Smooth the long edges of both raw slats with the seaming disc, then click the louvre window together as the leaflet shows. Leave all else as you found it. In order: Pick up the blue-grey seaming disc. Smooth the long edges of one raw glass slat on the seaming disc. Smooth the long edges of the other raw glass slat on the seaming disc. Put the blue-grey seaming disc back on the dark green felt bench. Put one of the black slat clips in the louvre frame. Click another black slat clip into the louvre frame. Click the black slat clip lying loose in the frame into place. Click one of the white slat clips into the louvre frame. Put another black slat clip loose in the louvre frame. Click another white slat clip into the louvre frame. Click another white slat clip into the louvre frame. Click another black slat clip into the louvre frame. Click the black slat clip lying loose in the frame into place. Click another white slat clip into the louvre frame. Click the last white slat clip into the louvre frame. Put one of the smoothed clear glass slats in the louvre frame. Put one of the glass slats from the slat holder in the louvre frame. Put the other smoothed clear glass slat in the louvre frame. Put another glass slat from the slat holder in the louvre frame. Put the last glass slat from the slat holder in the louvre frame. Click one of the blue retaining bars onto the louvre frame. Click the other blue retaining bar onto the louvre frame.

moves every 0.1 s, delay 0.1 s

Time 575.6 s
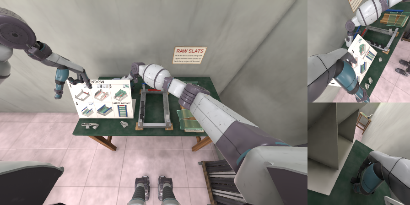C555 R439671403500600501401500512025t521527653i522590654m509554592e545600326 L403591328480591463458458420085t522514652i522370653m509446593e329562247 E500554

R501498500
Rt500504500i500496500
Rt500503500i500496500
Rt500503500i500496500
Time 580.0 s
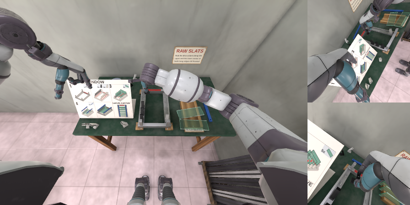C555 R484640372499600501496499600006t522540653i524576654m509556578e595606312 L403592329480591463458458420085t522514652i522370653m509446593e329562247 E500554

R516534488499520498500e496520487
R515535488499520499500e495519487
R515535489500520499500
R515535489500520499500
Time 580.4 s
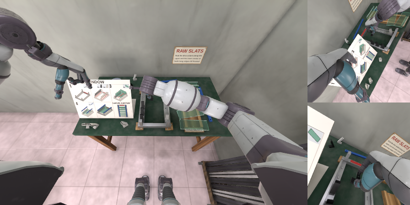C555 R490651368499600501521500598006t523540653i524576654m509556578e594612308 L403591329480591463458458420085t522514652i522370653m509446593e329562247 E500554

R514536489499520498500
R513536490499519498500e490520486
R508532494499513499500e492515490
R504527497500507499500e495510492
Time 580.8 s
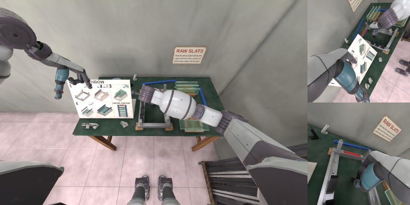C555 R496666364500600500547500588006t523540653i524576654m509556578e591622300 L403591328480591463458458420085t522514652i522370653m509446593e329562247 E500554

R501516499
hold
hold
hold
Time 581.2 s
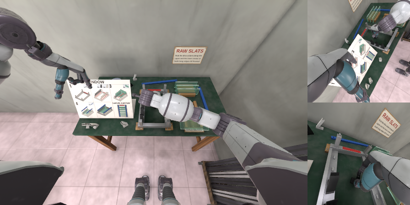C555 R496670364501600501549499587006t523540653i524576654m509556578e590624299 L403591329480591463458458420085t522514652i522370653m509446593e329562247 E500554

hold
Rt501510497i501491497 L497511499502492499500t500492501i500503501
Rt499500500i500499500 L493522497504485498500t500489501i500506502
Rt500499500i500501500 L491527494505481498500t500487501i500509502
R500496499 L491526494505481498500t500489500i500510501
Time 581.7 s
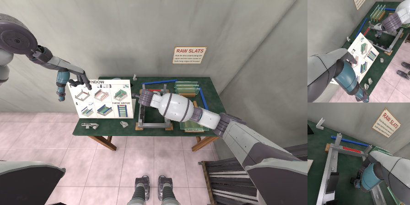C555 R496670364501600501549499587008t522539653i524577655m509556578e590624298 L401597328486592463468461414074t522504653i522375654m509446593e327556238 E500554

R500479500t501500500i500501500 L492526495505481499500t500489500i500510500
R503461500499499500500i500499500e504488511 L493526496506481499500t500489500i500510499
R517457496497495501500t501497500i500502500e523482506 L493525496506480499500t500489500i500510500
R535467491495490502500t500493500i499507500m500499505e545479494 L493526495506480499500t500489500i500510500
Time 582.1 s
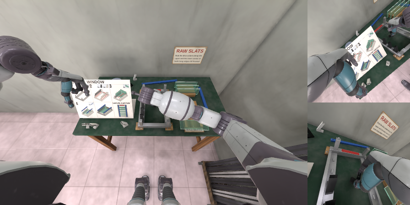C555 R497662364500600501549499587009t522538653i524579655m509556578e591622301 L399606327495594467489466406055t522492653i522388655m509446593e325547231 E500554

R548479487494486503500t499490500i498511500m500499507e560478482 L493526494506481500500t500489500i500510500
R553483487493484503500i499507500m500500507e564475476 L494525494506481501500t500491500i500510500
R553486487493483502500t499496500m500500507e563471473 L494525495506481501500t500492500i500510500
R552487488493483502500m499500507e560468471 L493526496506481501500t500499500i500506500
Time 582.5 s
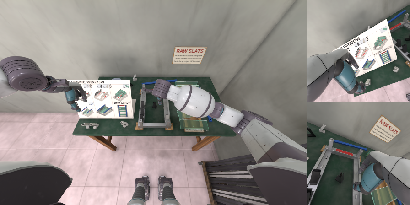C555 R516651359498600492530508595023t522528653i522588655m509555586e618610293 L396618325504597475519475405033t522478653i522402655m509446593e324536226 E500554

R551487488492483502500m499499506e557466469 L492527495505481502500t500499500i500505500
R552487487492484502500m500500502e553464468 L493527495505481502500t500502500i500501500
R552486487492484502500m500500501e548461467 L494525495505481503500t500494499i500507499m500500498
R552487486492484501500m500500501e544460467 L494525495504481503500t499500500i500502500m500500499
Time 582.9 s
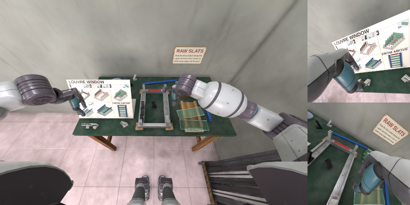C555 R534646354499599483510517598024t521527653i523588655m508554592e635599284 L394628323508598483541481411029t522476653i522407655m509446593e325537226 E500554

R552487487492484500500 L494525496504480504500t500499500
R552488487492484500500 L494528495504480504500t500492499i501508499m500500499
R551487488492483500500 L494527496504481505500t500499500i500501500m500500501
R551486487492483499500 L494527496503481505500i500499500
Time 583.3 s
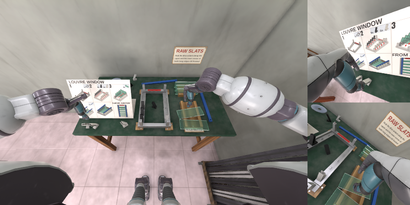C555 R558640347505596472485528595024t521527653i523588655m508554593e654580268 L391639322507599493567490427020t522471653i523414654m509446591e325551229 E500554

R551487487492484499500 L495527496503481505500
R551487487493484498500 L495527496503481505500
R551487487493484498500 L496533496502481505500
R548488488493485498500 L496535497502482505500
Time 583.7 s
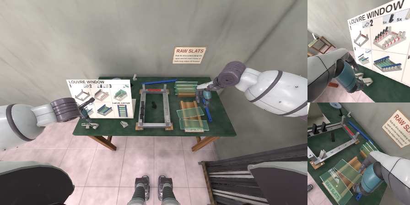C555 R578635342515593466464538586024t521527653i523588655m508554593e662567257 L388650320503600499585497447025t521473653i522411654m509446593e328568231 E500554

R531492492495491498500 L498525498501488504500
R513497497 L499511499
hold
hold
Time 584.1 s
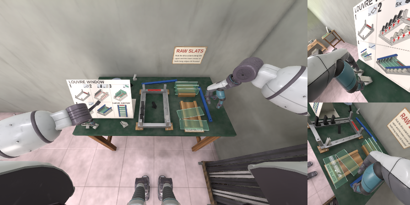C555 R589632339521591463456543579024t521527653i523588655m508554593e664563253 L387659320499600500591501459025t521473653i522411654m509446593e331577233 E500554

hold
hold
L500511500
L500523500500501500500
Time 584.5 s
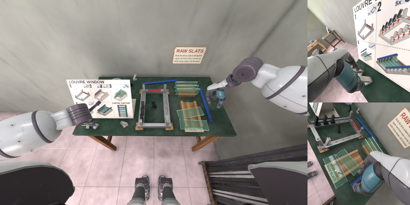C555 R589632339521590463456543579024t521527653i523588655m508554593e664563253 L388659320499600500591501459025t521473653i522411654m509446593e331577233 E500554

L500529499
L500524500
L500515500
hold
